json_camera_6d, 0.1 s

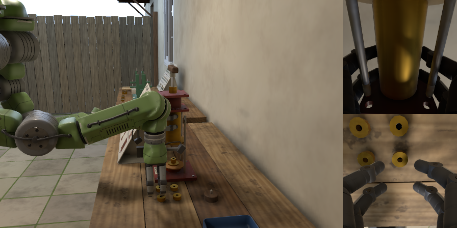R -48 224 858, 0 97 25, 14 25 -96, 40, tips 18 -28 146, 18 28 146, -18 28 146, -18 -28 146. L 4 18 1008, 99 -1 15, -15 -25 96, 50, tips 19 32 146, 18 -34 146, -18 -34 146, -18 32 145. Base. Camera 482, 0 -97 -25
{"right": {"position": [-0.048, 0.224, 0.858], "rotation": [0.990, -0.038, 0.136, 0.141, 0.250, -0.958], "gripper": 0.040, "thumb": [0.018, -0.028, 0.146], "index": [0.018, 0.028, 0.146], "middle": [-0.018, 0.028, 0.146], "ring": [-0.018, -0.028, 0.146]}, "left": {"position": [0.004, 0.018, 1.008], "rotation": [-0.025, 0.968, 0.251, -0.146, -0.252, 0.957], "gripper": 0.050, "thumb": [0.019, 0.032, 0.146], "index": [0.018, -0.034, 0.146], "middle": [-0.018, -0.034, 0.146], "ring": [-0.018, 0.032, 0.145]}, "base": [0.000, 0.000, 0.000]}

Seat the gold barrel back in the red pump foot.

{"right": {"position": [-0.049, 0.223, 0.857], "rotation": [0.990, -0.039, 0.136, 0.141, 0.249, -0.958], "gripper": 0.037, "thumb": [0.018, -0.027, 0.146], "index": [0.018, 0.027, 0.146], "middle": [-0.018, 0.027, 0.147], "ring": [-0.018, -0.027, 0.146]}, "left": {"position": [0.002, 0.022, 1.009], "rotation": [-0.028, 0.968, 0.250, -0.147, -0.251, 0.957], "gripper": 0.035, "thumb": [0.018, -0.007, 0.128], "index": [0.018, 0.020, 0.118], "middle": [-0.018, 0.020, 0.118], "ring": [-0.018, -0.021, 0.117]}, "base": [0.000, 0.000, 0.000]}
